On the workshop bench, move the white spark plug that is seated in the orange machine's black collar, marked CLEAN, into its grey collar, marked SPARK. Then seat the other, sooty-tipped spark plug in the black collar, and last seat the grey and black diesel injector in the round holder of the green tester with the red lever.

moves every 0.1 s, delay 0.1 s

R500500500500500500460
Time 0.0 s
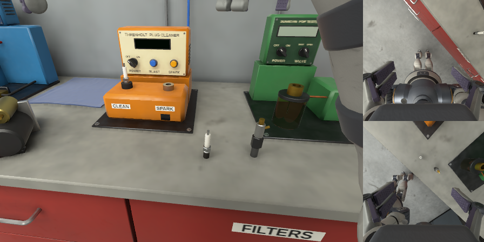C530 R530501335500600500578500563120e516476277 L465501276500600500578500563120e444475220

R495502504501500501460
R488506511503499503460
R480510519506498505500
R474513526508498507460
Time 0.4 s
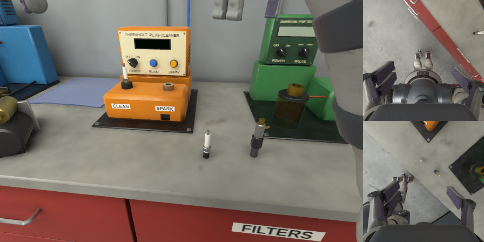C530 R526503339496600504577500564081e515476278 L465501276500600500578500563120e444475220

R469514530509498509460
R465516534510498510500e491507507
R463518536511497510500e489508507
R462518536512497510500e490508506
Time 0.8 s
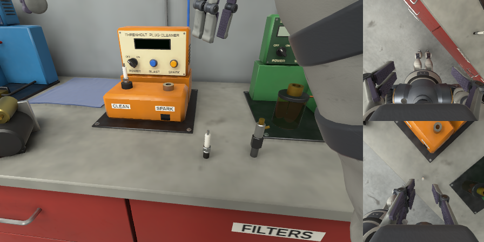C530 R511510352484597516575502567041e511479281 L465501276500600500578500563120e444475220

R462517536512497511500e491508506
R462517536512497511500
R462517537512498511500
R462518537511498511500
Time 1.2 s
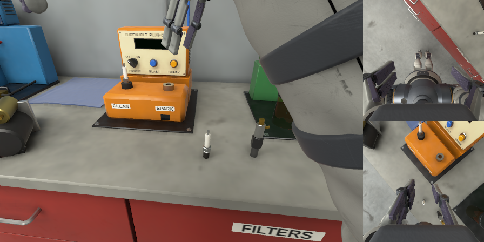C530 R496517367469591529572502570041e508483285 L465501276500600500578500563120e444475220

R462518537512497511500
R462517537512497511500e492513513
R463516535512498510500e491515514
R463516535512498510500e493515516
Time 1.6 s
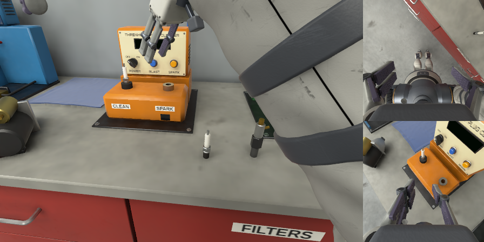C530 R480524382456580540569502573041e505488292 L465501276500600500578500563120e444475220

R465516533511498510500e496515517
R470513530510498509500e499513516
R476512523508498507500e498513513
R483506517507499506500
